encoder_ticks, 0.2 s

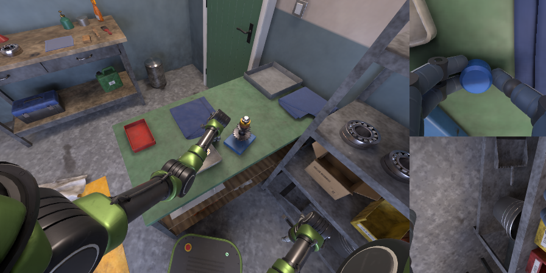R joints 41 -20 105 0 -100 0, 288 -399 722, 32 -27 -91, 68 -60 42, 126, tips 0 -75 146, 12 74 147, -12 74 147. L joints -20 35 55 -28 -60 -133, 698 40 836, 0 0 -100, 95 33 0, 23, tips 0 21 144, 12 -18 146, -12 -20 146. Torso joints 646. Base. Camera 105 10 1642, 58 9 -81, 15 -99 0
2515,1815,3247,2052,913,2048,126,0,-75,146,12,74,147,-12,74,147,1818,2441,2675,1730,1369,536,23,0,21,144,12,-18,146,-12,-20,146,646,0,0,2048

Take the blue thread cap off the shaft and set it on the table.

2515,1815,3247,2052,913,2048,126,0,-75,146,12,74,147,-12,74,147,1817,2440,2677,1729,1367,535,26,0,23,143,12,-21,145,-12,-23,146,646,0,0,2048
